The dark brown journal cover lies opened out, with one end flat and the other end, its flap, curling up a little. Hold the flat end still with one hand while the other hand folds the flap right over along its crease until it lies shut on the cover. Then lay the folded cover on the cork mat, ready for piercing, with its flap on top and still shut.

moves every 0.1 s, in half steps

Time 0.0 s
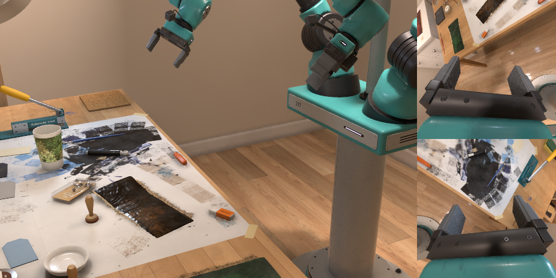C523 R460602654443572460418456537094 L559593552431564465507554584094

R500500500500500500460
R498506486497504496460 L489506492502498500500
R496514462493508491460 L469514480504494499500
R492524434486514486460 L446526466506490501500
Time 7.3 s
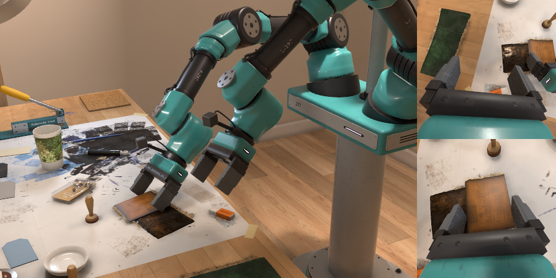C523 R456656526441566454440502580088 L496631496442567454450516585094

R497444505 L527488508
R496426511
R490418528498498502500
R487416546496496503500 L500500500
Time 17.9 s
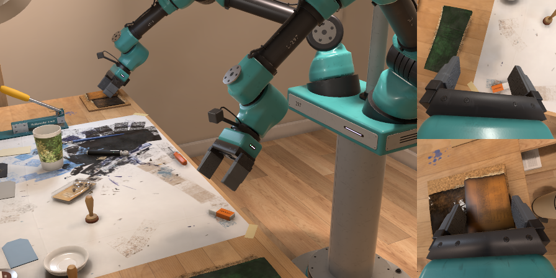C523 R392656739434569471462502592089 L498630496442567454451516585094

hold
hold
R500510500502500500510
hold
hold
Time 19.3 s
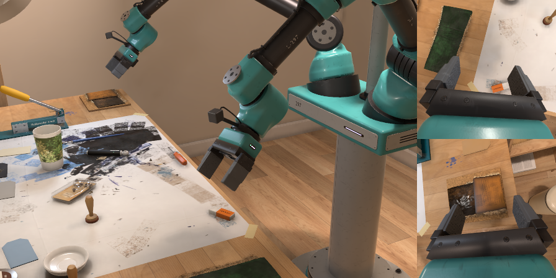C523 R401637743433569472462501592094 L498630496442567454451516585094

R537472517500500498500
hold
hold
hold
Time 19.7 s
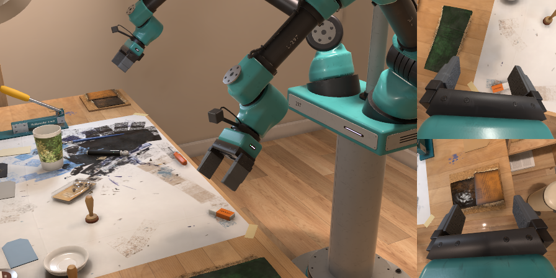C523 R408632746434570472462502592094 L498630496442567454451516585094

hold
hold
hold
hold
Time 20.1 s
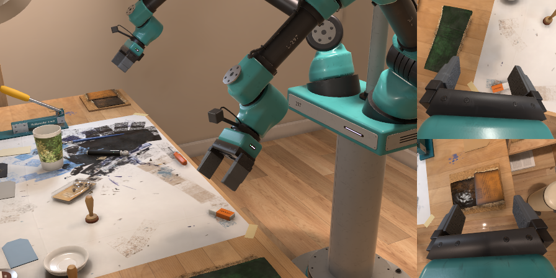C523 R408632746434570472462502592094 L498630496442567454451516585094

hold
hold
hold
hold
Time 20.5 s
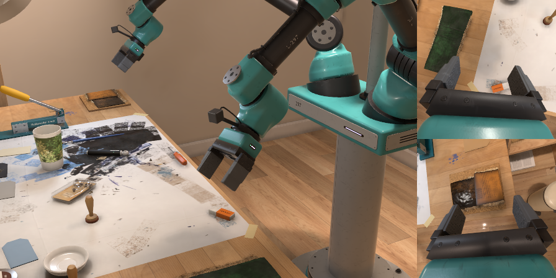C523 R408632746434570472462502592094 L498630496442567454451516585094

done
